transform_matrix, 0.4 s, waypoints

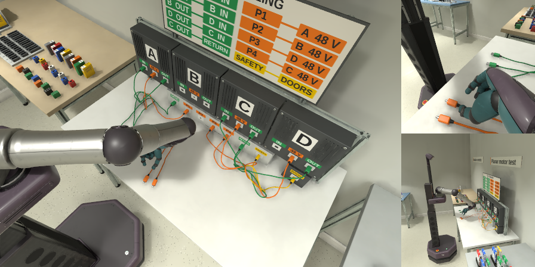R 392 -185 863, -56 -15 -82, -26 97 0, 14, tips 15 26 124, 15 68 126, 7 43 74, -10 40 66, -21 39 60. Base. Camera 145 -603 1760, 47 32 -83, 60 -80 3
matrix: -0.787 -0.262 -0.558 0.392 -0.216 0.965 -0.148 -0.185 0.578 0.004 -0.816 0.863; gripper: 0.014; thumb: 0.015 0.026 0.124; index: 0.015 0.068 0.126; middle: 0.007 0.043 0.074; ring: -0.010 0.040 0.066; little: -0.021 0.039 0.060
base: 0.000 0.000 0.000

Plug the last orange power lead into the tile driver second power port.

matrix: -0.798 -0.221 -0.561 0.357 -0.181 0.975 -0.128 -0.192 0.576 -0.001 -0.818 0.814; gripper: 0.015; thumb: 0.015 0.026 0.125; index: 0.015 0.068 0.125; middle: 0.006 0.043 0.073
